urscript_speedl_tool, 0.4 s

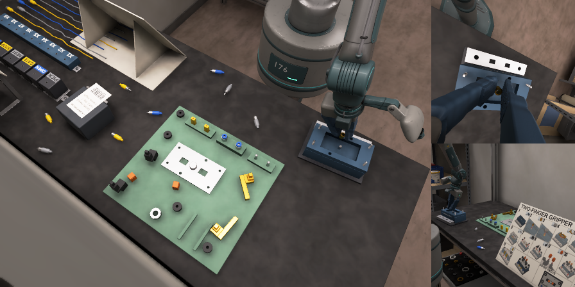R 352 713 429, 31 95 1, 84 -27 -47, 13. Base. Camera 810, -1 87 49, 100 1 0

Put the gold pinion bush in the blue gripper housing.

speedl(in_tool([-0.001, -0.001, 0.006, 0.00, 0.00, 0.00]), a=5)
rq_move(236)
set_base([0.000, 0.000, 0.000])
